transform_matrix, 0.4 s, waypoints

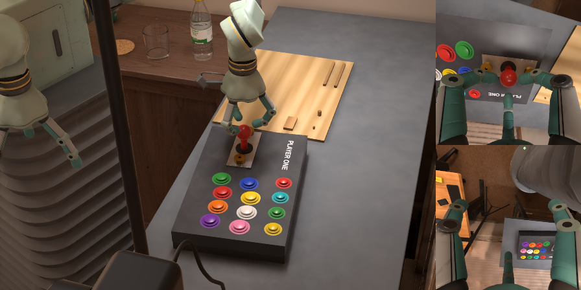R 305 -169 274, 0 0 -100, 0 100 0, 142, tips 0 -82 147, 71 41 147, -71 41 147. L 407 289 124, -1 0 -100, -91 41 0, 38, tips 0 26 133, 25 -14 134, -22 -13 132. Base. Camera 1208 -625 1022, -55 57 -61, 74 67 -5
right matrix: -1.000 0.001 -0.004 0.305 0.001 1.000 0.000 -0.169 0.004 0.000 -1.000 0.274; gripper: 0.142; thumb: 0.000 -0.082 0.147; index: 0.071 0.041 0.147; middle: -0.071 0.041 0.147
left matrix: -0.407 -0.913 -0.006 0.407 -0.913 0.408 -0.004 0.289 0.006 0.003 -1.000 0.124; gripper: 0.038; thumb: 0.000 0.026 0.133; index: 0.025 -0.014 0.134; middle: -0.022 -0.013 0.132
base: 0.000 0.000 0.000

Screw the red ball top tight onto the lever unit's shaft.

right matrix: -1.000 0.001 -0.004 0.305 0.001 1.000 -0.001 -0.169 0.004 -0.001 -1.000 0.274
left matrix: -0.407 -0.913 -0.008 0.407 -0.913 0.407 -0.004 0.289 0.006 0.005 -1.000 0.127; gripper: 0.036; index: 0.023 -0.013 0.133; middle: -0.023 -0.013 0.132
base: 0.000 0.000 -0.001
